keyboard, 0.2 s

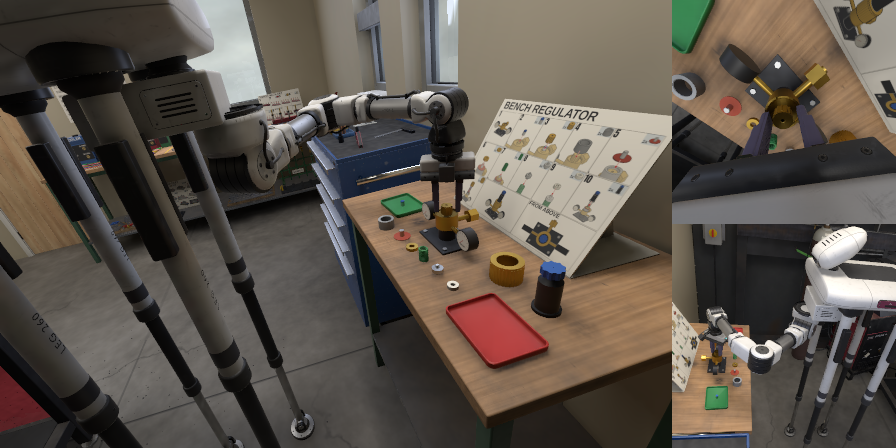R 206 341 668, 0 100 0, 95 0 -31, 35. Base. Camera 1282, -8 46 89, 99 17 0

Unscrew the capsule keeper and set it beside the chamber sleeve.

> e23
